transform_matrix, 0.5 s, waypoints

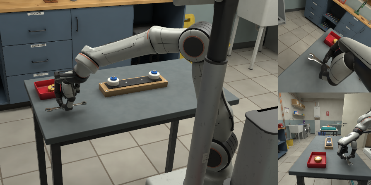R 559 391 33, -3 13 -99, 98 19 0, 0, tips 24 51 155, 26 78 157, 10 63 91, -14 60 81, -31 58 74. Camera -654 622 791, 79 -37 -49, -39 -92 6
matrix: -0.192 0.981 -0.030 0.559 0.972 0.194 0.130 0.391 0.134 -0.004 -0.991 0.033; gripper: 0.000; thumb: 0.024 0.051 0.155; index: 0.026 0.078 0.157; middle: 0.010 0.063 0.091; ring: -0.014 0.060 0.081; little: -0.031 0.058 0.074

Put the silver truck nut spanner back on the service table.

matrix: -0.191 0.981 -0.028 0.560 0.972 0.193 0.132 0.391 0.135 -0.002 -0.991 0.020; thumb: 0.025 0.057 0.153; index: 0.026 0.074 0.155; middle: 0.010 0.064 0.090; ring: -0.014 0.061 0.079; little: -0.031 0.059 0.073
